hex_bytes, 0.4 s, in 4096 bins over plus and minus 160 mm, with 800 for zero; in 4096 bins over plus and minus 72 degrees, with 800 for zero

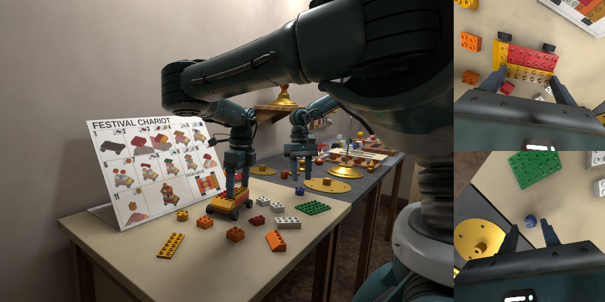R 269 281 919, 6 98 -17, -93 0 -37, 45. L 40 276 772, -2 100 2, 48 -1 88, 88. Base. Camera 346, 1 21 98, 100 -3 0

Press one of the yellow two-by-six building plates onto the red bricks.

8008008008008008009698048047D38097FB800140800800800
